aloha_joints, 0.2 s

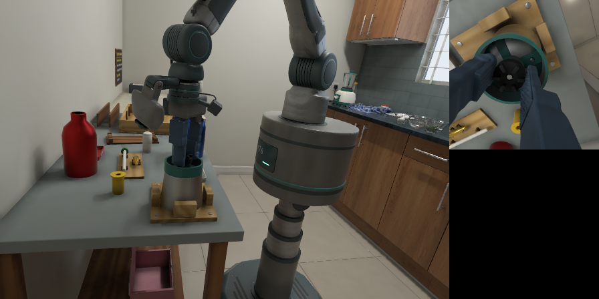R joints -26 38 105 0 37 74, 516 236 949, -1 0 -100, 75 66 0, 34. Torso joints 255. Base. Camera 633 806 1171, -35 -89 -31, -94 33 12
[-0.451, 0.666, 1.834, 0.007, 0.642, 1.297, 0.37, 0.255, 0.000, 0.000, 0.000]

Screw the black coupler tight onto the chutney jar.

[-0.445, 0.664, 1.836, -0.006, 0.641, 1.617, 0.26, 0.255, 0.000, 0.000, 0.000]
